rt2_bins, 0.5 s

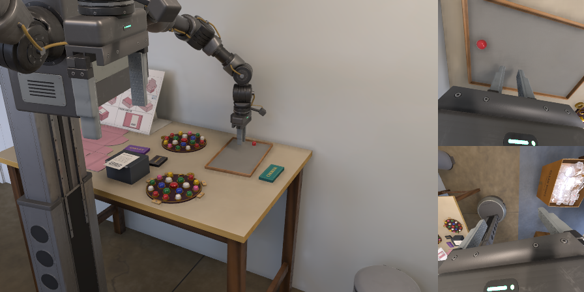R 413 -479 591, 0 0 -100, 0 -100 0, 110. L 297 657 51, 0 0 -100, -10 -99 0, 26. Base. Camera 687 -928 779, -27 87 -42, 96 30 0

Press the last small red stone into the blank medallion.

0 128 128 128 128 128 128 0 158 174 123 128 128 128 194 128 128 128
